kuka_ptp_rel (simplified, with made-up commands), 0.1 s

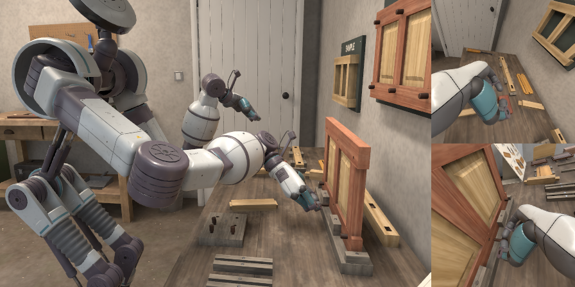R joints 91 29 -80 98 18 -100 169, 843 -107 63, 70 16 -70, 5 -98 -17, 0, tips 24 42 133, 27 69 136, 9 56 79. L joints 49 5 -2 139 -28 -115 89, 646 302 259, 73 -13 -68, -2 -98 18, 12, tips 24 -35 133, 26 -81 136, 9 -54 93. Torso joints 413. Base. Camera 709 -1045 466, -18 96 -22, 98 18 -2

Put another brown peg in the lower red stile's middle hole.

R: PTP_REL {A1 -0.16, A2 -0.09, A3 0.15, A4 -0.12, A5 -0.37, A6 0.03, A7 -0.04}
L: GRIP(11.6)
